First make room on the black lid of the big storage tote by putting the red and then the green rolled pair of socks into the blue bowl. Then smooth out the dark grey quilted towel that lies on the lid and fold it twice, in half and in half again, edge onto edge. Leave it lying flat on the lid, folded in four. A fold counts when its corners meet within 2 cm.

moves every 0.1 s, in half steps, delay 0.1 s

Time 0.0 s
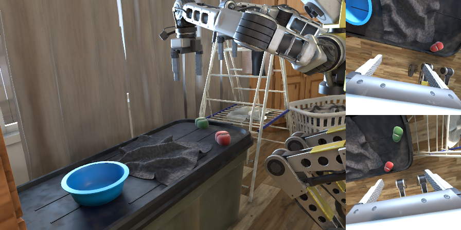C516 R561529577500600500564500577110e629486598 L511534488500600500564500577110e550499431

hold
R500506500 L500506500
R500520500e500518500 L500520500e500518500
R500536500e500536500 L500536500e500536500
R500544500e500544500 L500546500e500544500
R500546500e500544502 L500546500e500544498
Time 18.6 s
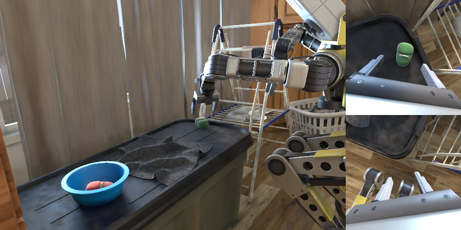C516 R605571568474597502509500600059e663508624 L531596593488588546597500526100e539529499

L493546525
L493552527
L493552527500500500500
L493550525e518530532
L495544523
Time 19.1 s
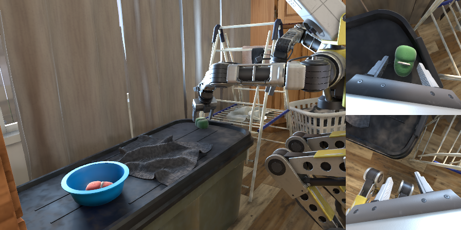C516 R605571568474597502509500600059e663508624 L529609600488588545597500525077e542538506

L494532519
L497522510
L501518506500500500460
L501516506500498502460
L500516504498498502460
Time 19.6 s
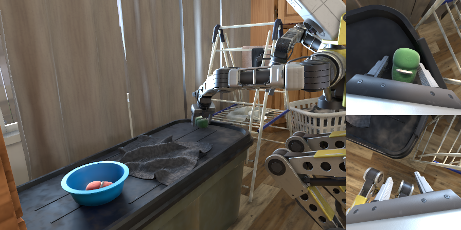C516 R606571568474597502509500600059e663508624 L528615603490588546597499524075e545543511

L498500502500498502490
L498500500500500502490
L500500500500500502490
L500500500500500500490
L498500500500500500490
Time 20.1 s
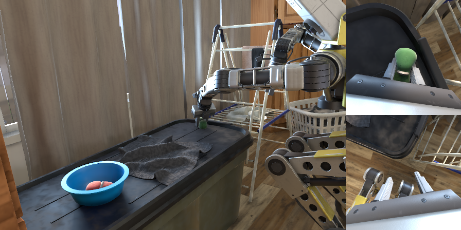C516 R605571568474597502509500600059e663508624 L529617604488588546597500525033e546544512

hold
L500502500
hold
L500502500500500500493
L500502500500500500504
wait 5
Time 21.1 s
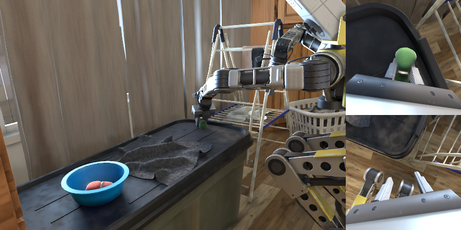C516 R605571568474597502509500600059e663508624 L528617604488588546597500525029e546544512

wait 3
L498486496
L495466491
L490440481
L487420473
L482412466500498500500e479446458
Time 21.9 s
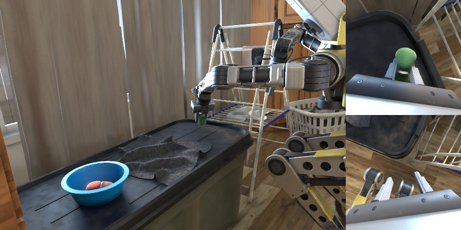C516 R605571568474597502509500600059e663508624 L527607601488588546597500525029e543539508

L479416460500496500500e482444456
L470432449500492500500
L460456436500486500500
L448476424502480502500
L441492415502476504500e485482427
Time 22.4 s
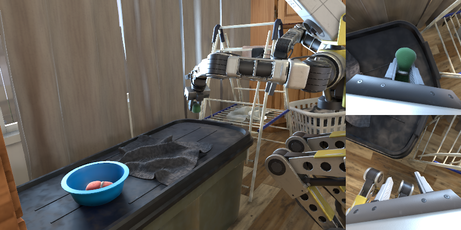C516 R605571568474597502509500600059e663508624 L518589587483588545594500534029e538527494

L437496413502474504500e489486431
L439496413500474504500e494490432
L439498411500472504500e497494430
L439496411502472504500e500498432
L439496411502474504500e502502435
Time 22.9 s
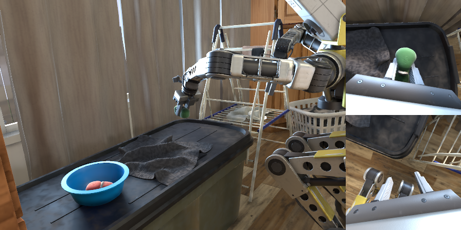C516 R605571568474597502509500600059e663508624 L501588562469586541582503556029e535524474

L439494413502474504500e505504439
L439496411502474502500e507504443
L439498411502474502500e510502446
L439496411500474504500
L439496411500474504500
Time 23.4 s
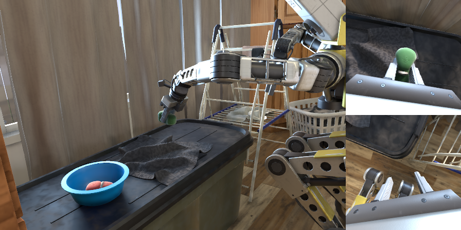C516 R605571568474597502509500600059e663508624 L484587537457584534566503575029e536524456

L439496411502474504500
L439494411502472504500
L441496411502472504500e512506466
L441496411500474504500e511504472
L441496411500474504500e511502476
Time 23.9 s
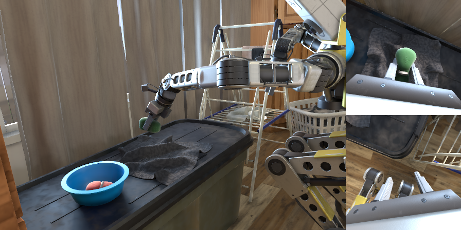C516 R605571568474597502509500600059e663508624 L467586513447582523544503590029e539527445

L440496409502474504500
L440494409502474504500
L441496411502474504500
L441496411503472506500
L440496409502472504500
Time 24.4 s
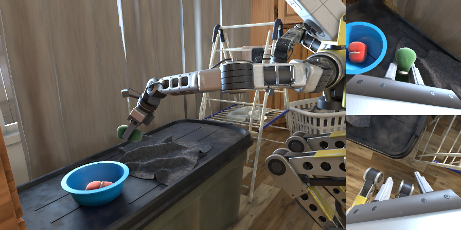C516 R605571568474597502509500600059e663508624 L450585487440580511520502598029e541529441

L440494409500474504500e492502517
L443494410500474504500e487504526
L445494416502474504500e488506534
L450498422502476504500
L460496440500482504500
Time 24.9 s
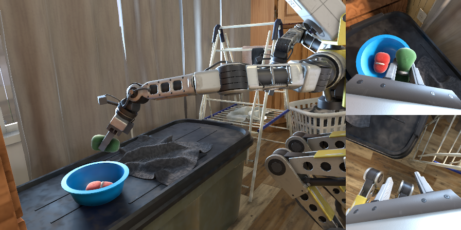C516 R605571568474597502509500600059e663508624 L434583463437578497495500600029e539531446

L473498461500488502500
L486498482
L497500494
hold
hold
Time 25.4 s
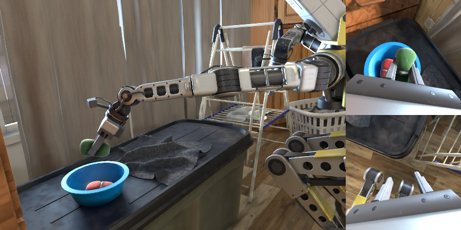C516 R605571568474597502509500600059e663508624 L429583456436577493488500599029e536535455

hold
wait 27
L502510500
L502522500
L502538500
L502550502
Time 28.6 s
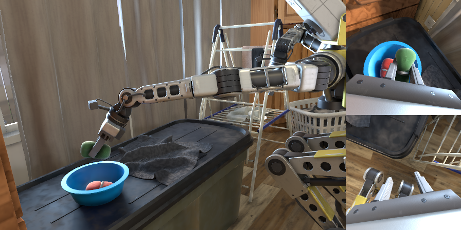C516 R605571568474597502509500600059e663508624 L429586456437577492488500599029e536535454

L504560501
L504562501
L504560501
L502556500
L502542500
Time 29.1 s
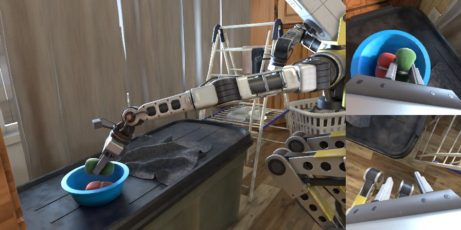C516 R605571568474597502509500600059e663508624 L430601456436577492488500599029e536543456

L502528500500500500534
L502514500
hold
hold
hold
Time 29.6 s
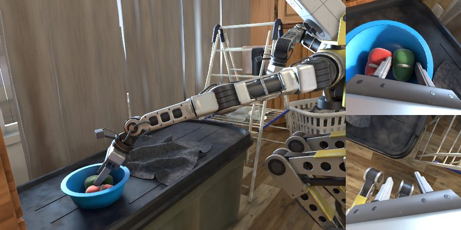C516 R606571568474597502509500600059e663508624 L431608456436576493488500599063e536548459

L500504502500500500500
hold
hold
hold
hold
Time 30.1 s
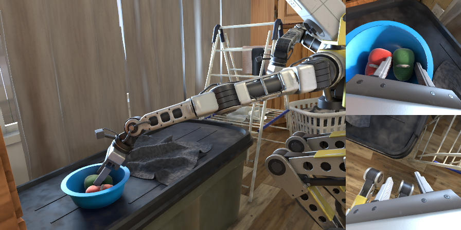C516 R606571568474597502509500600059e663508624 L431608456436576492488500599063e536548458

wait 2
L500488502
L500466502
L498436498
R498500500 L496416500500500500497e498448480
R492502497 L499416512500502500500
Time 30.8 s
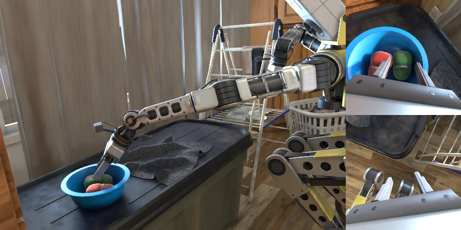C516 R605571568474597502509500600059e663508624 L430600456436576492488500599063e536543455

R481508494500502502497 L505430526500504500497
R464516486500506504500 L516458550498508498500
R447520480499510506497 L527484575498510498497
R435524478499512506500 L533506591498512498500
R433526478501512508500e436502470 L536514596498514498500e500484504
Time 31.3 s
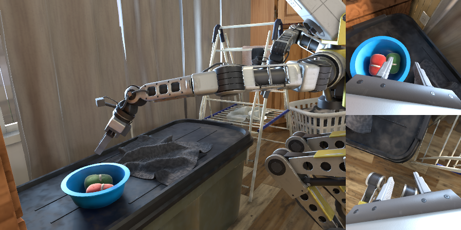C516 R598574565472596503513501599053e654508621 L434585467436577495493501600054e537532450

R431526476501512508500e437504465 L537516600498514498500e498484514
R430526474499512508495e439510465 L537516600498514498495e494494519
R430526474499512508500 L537518600498516498500
R431526476499512508500 L539516600498514498497
R431526476499512508500 L539516602498514498500
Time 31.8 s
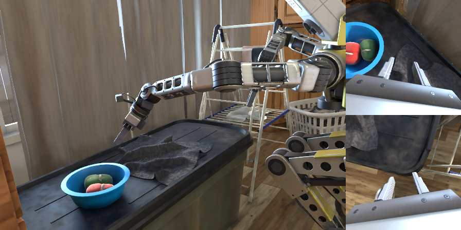C516 R578582559466594507525502597048e637511612 L444589494437577502507504600049e536530453

R429526477501510508496 L538516600498514498497
R429526477501510508500 L538516598498514498500e492494549
R431526476499512508497 L537516600498514498497
R431526476499512508500 L537516600498516498500
R431526476501512508500 L538518598498516496500
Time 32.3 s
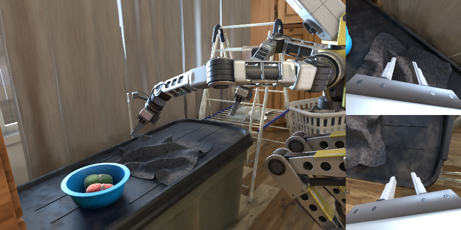C516 R559589553461591511535504593041e622518601 L455593522438578508520506598040e534529466

R431526476501512508500 L538514598498514498500
R431524476499512508495 L538516600498514498495e504504568
R431526476499512508500 L539516600498514498500
R433526476499510508500 L536516596498514498500
R439532479501510508500 L533524587498512498500
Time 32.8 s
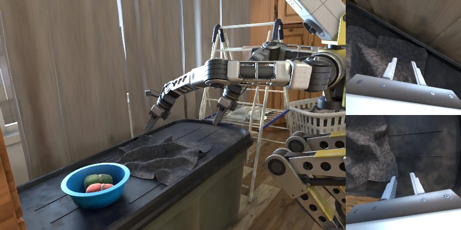C516 R539596546456589516546506589036e612526586 L466598550442580515534508594035e535531484

R447538482501508506500 L529530575498510500500
R464546488499506504500 L520542550500508500500
R481552494e496552480 L509550525
R494546499500500502500e499550494 L501544508500502500500e508522517
R500532500e502532500 L500530502
